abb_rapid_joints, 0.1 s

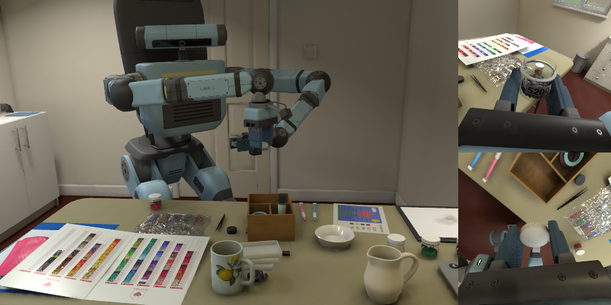R joints 93 21 -87 68 91 -94 35, 734 -139 236, 0 0 -100, 21 -98 0, 39. L joints 90 24 -114 97 -138 -32 -140, 540 -81 185, -10 -99 0, -99 10 0, 39. Torso joints 183. Camera 1594 -880 505, -78 57 -25, 59 80 -3
T_ROB_R: MoveAbsJ [92.7,21.1,-87.4,68.2,91.2,-94.5,35.1], vmax, fine, tool0;
T_ROB_R: g_MoveTo 39.1;
T_ROB_L: MoveAbsJ [89.6,23.8,-114.0,97.5,-137.9,-31.8,-140.4], vmax, fine, tool0;
T_ROB_L: g_MoveTo 38.6;
Set_torso [183.2];

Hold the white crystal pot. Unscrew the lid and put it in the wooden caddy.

T_ROB_R: MoveAbsJ [90.3,20.2,-88.0,65.1,89.3,-91.7,51.8], vmax, fine, tool0;
T_ROB_R: g_MoveTo 29.1;
T_ROB_L: MoveAbsJ [89.7,23.8,-114.0,97.5,-137.9,-31.8,-140.3], vmax, fine, tool0;
T_ROB_L: g_MoveTo 0.3;
